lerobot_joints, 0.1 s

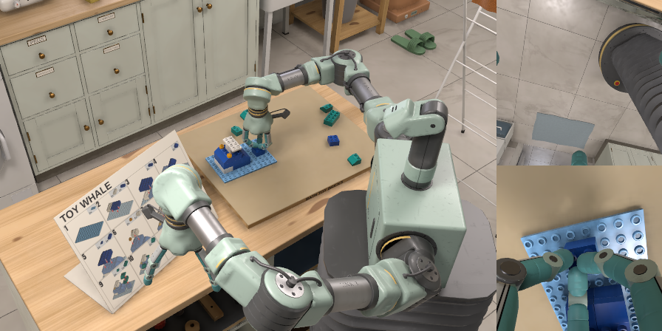R joints 80 76 -85 106 -134 109 94, 409 -476 939, -1 -12 -99, 16 98 -12, 4, tips 0 -15 146, 8 2 143, -6 2 143. L joints 123 36 -102 86 -108 124 -84, 505 223 1199, 0 0 -100, 0 -100 0, 142, tips 0 82 147, 71 -41 147, -71 -41 147. Torso joints 388. Base. Camera 300 1015 2253, 7 -73 -68, -99 -10 1
{"right_j1.pos": 79.8, "right_j2.pos": 76.0, "right_j3.pos": -84.9, "right_j4.pos": 106.1, "right_j5.pos": -134.5, "right_j6.pos": 109.5, "right_j7.pos": 94.1, "right_grip.pos": 3, "right_thumb_x.pos": 0.0, "right_thumb_y.pos": -14.9, "right_thumb_z.pos": 146.5, "right_index_x.pos": 7.8, "right_index_y.pos": 2.2, "right_index_z.pos": 142.8, "right_middle_x.pos": -6.4, "right_middle_y.pos": 2.1, "right_middle_z.pos": 142.6, "left_j1.pos": 122.9, "left_j2.pos": 36.1, "left_j3.pos": -102.1, "left_j4.pos": 85.9, "left_j5.pos": -107.5, "left_j6.pos": 123.9, "left_j7.pos": -84.1, "left_grip.pos": 100, "left_thumb_x.pos": 0.0, "left_thumb_y.pos": 82.0, "left_thumb_z.pos": 146.6, "left_index_x.pos": 71.1, "left_index_y.pos": -41.1, "left_index_z.pos": 146.5, "left_middle_x.pos": -71.1, "left_middle_y.pos": -41.0, "left_middle_z.pos": 146.5, "t1.pos": 388.1, "forward.pos": 0.0, "left.pos": 0.0, "turn_left.pos": 0.0}

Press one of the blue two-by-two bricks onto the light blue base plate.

{"right_j1.pos": 78.8, "right_j2.pos": 75.7, "right_j3.pos": -85.5, "right_j4.pos": 105.4, "right_j5.pos": -134.2, "right_j6.pos": 108.5, "right_j7.pos": 93.9, "right_grip.pos": 15, "right_thumb_x.pos": 0.0, "right_thumb_y.pos": -14.2, "right_thumb_z.pos": 146.3, "right_index_x.pos": 17.8, "right_index_y.pos": 11.2, "right_index_z.pos": 149.8, "right_middle_x.pos": -18.4, "right_middle_y.pos": 11.1, "right_middle_z.pos": 149.6, "left_j1.pos": 122.9, "left_j2.pos": 35.6, "left_j3.pos": -102.2, "left_j4.pos": 85.1, "left_j5.pos": -107.5, "left_j6.pos": 124.0, "left_j7.pos": -84.4, "left_grip.pos": 100, "left_thumb_x.pos": 0.0, "left_thumb_y.pos": 82.0, "left_thumb_z.pos": 146.6, "left_index_x.pos": 71.1, "left_index_y.pos": -41.1, "left_index_z.pos": 146.5, "left_middle_x.pos": -71.1, "left_middle_y.pos": -41.0, "left_middle_z.pos": 146.5, "t1.pos": 387.3, "forward.pos": 0.0, "left.pos": 0.0, "turn_left.pos": 0.0}
